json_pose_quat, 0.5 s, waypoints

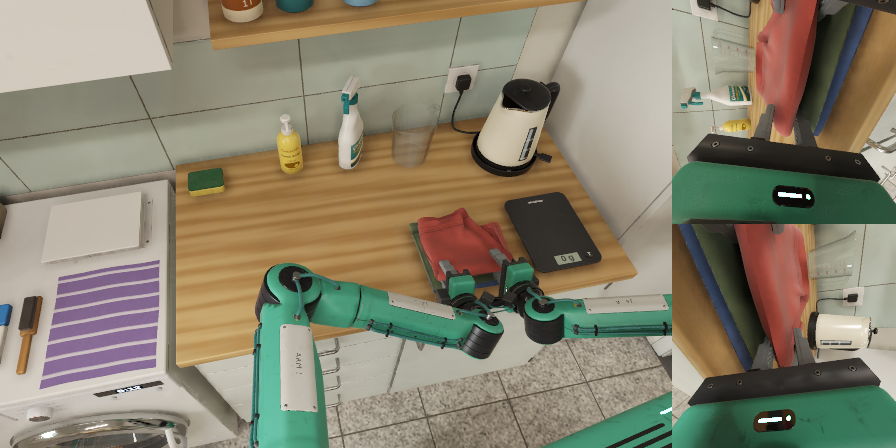R 576 -238 937, 90 2 -43, 43 0 90, 28. L 567 -116 937, 89 -4 -45, -45 1 -89, 28. Base. Camera 113 197 1871, 56 -8 -83, -17 -99 -2
{"right": {"position": [0.576, -0.238, 0.937], "rotation": [0.371, 0.595, 0.601, 0.384], "gripper": 0.028}, "left": {"position": [0.567, -0.116, 0.937], "rotation": [0.362, -0.592, 0.613, -0.378], "gripper": 0.028}, "base": [0.000, 0.000, 0.000]}

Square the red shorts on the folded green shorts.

{"right": {"position": [0.508, -0.242, 0.945], "rotation": [0.355, 0.605, 0.611, 0.368]}, "left": {"position": [0.497, -0.117, 0.946], "rotation": [0.349, -0.598, 0.624, -0.362]}}
